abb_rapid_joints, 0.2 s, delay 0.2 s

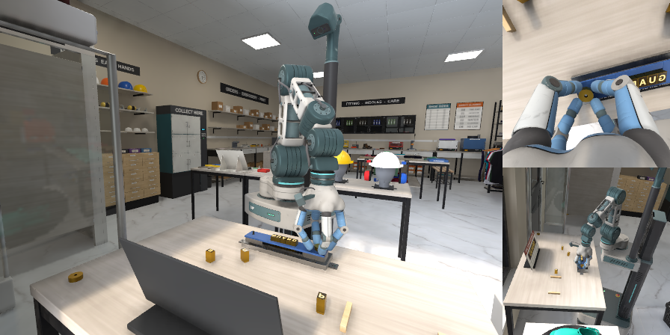R joints -61 -2 -1 140 0 40 -168, 257 362 53, 0 0 -100, -65 -76 0, 28, tips 0 -23 157, 25 0 157, 0 24 157, -24 0 157. Torso joints 595. Base. Camera 765 706 324, -62 -77 -12, -78 63 1
MoveAbsJ [-60.5,-1.5,-0.7,140.2,0.0,40.4,-167.6], vmax, fine, tool0;
g_MoveTo 28.4;
Set_thumb [0.0,-23.1,157.4];
Set_index [24.7,0.0,157.2];
Set_middle [0.0,24.3,157.5];
Set_ring [-23.8,0.0,157.5];
Set_torso [594.9];
Set_base [0.0,0.0,0.0];

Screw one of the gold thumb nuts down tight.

MoveAbsJ [-60.6,-1.5,-0.6,140.1,0.0,40.5,-167.5], vmax, fine, tool0;
g_MoveTo 10.1;
Set_thumb [0.0,-17.5,156.9];
Set_index [19.2,0.0,156.5];
Set_middle [0.0,17.4,156.1];
Set_ring [-19.5,0.0,156.4];
